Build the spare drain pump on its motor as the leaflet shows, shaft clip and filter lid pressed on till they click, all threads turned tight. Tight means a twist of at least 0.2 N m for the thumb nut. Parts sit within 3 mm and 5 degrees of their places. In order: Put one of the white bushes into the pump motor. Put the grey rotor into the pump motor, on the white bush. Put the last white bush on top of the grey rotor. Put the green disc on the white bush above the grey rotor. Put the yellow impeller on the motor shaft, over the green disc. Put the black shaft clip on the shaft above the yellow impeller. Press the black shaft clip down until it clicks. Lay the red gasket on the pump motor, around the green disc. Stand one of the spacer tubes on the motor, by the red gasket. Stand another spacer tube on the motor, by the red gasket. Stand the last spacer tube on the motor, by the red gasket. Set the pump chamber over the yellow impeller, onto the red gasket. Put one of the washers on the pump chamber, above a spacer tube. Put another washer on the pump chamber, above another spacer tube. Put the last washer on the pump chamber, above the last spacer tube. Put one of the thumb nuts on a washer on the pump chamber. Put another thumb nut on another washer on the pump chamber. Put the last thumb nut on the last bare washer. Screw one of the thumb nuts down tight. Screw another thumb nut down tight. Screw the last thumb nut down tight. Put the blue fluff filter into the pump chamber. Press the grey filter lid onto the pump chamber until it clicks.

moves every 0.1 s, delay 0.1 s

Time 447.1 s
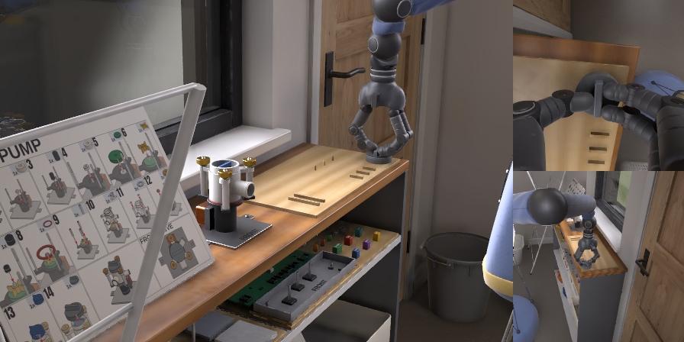C519 R573634690500600500587500450008t500483659i515514661m485514660e669516728

Rt500501498i500499499m500499499
Rt500503497i500497498m500497498
Rt500506495i500495496m500495496
hold
Rt500507496i500494497m500494497
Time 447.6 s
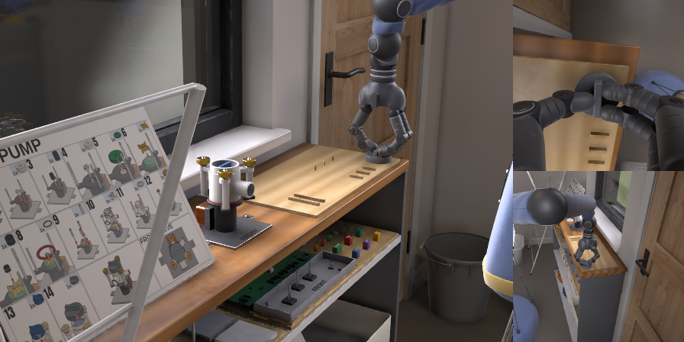C519 R573634690500600500587500450006t500484658i515512660m485513660e669516728

R500497499t500507498
R500495499
R500493498
R500491498
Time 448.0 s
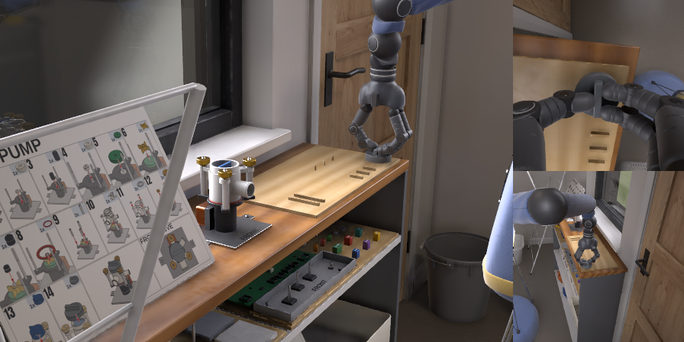C519 R573634690500600500587500450005t500485658i515512660m485513660e669515728

R500489499
R500488499
R500489498
R500491498
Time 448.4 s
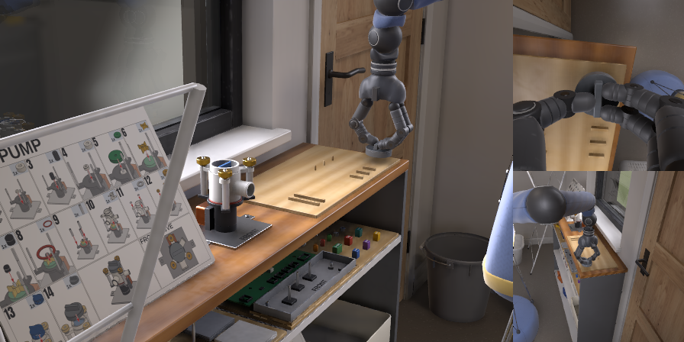C519 R573630690500600500587500451005t500485658i515512660m485513660e670514727

R500494499
hold
hold
hold
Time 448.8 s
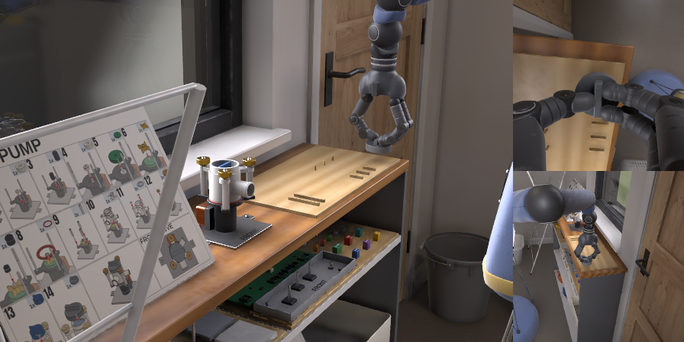C519 R573628690500600500587500451005t500485658i515512660m485513660e670513727

R495496491e493495498
R487493483e483490497
R477490472e470487496
R469488463499500500500e460485493
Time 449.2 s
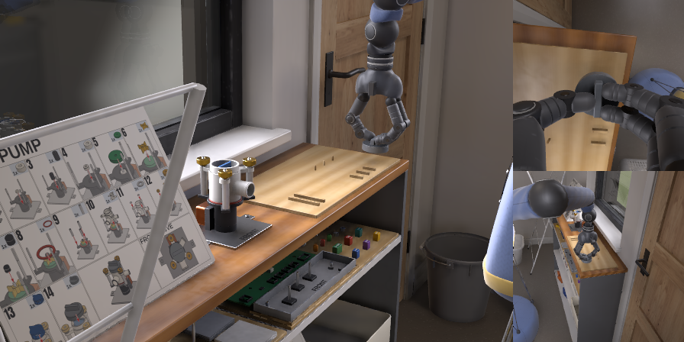C519 R570626686500600500587500450005t500485658i515512660m485513660e666510726

R464485456e453483490
R462483453e450483487
R460483452499501500500e449483485
R460483451e448485482
